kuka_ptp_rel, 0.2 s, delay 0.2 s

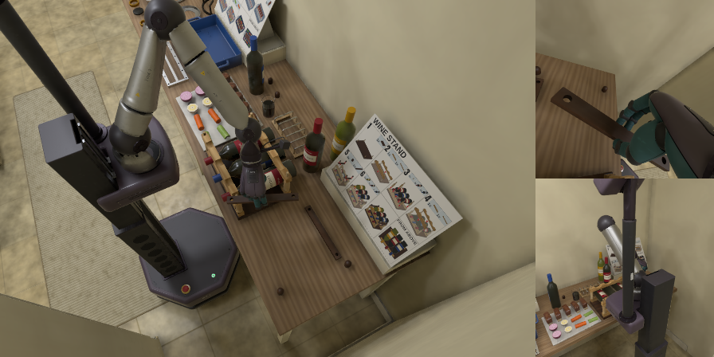R joints -18 39 -56 120 -10 29 98, 351 -277 251, 9 -3 -100, -45 -89 -1, 19, tips 15 29 124, 24 63 126, 6 63 125, -10 42 56, -22 42 51. Torso joints 872. Base. Camera 165 -731 1255, 20 44 -87, 89 -45 -2

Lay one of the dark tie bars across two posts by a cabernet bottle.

PTP_REL {A1 -2.62, A2 -0.61, A3 1.76, A4 1.34, A5 -3.24, A6 -2.13, A7 -0.77}
GRIP(4.0)
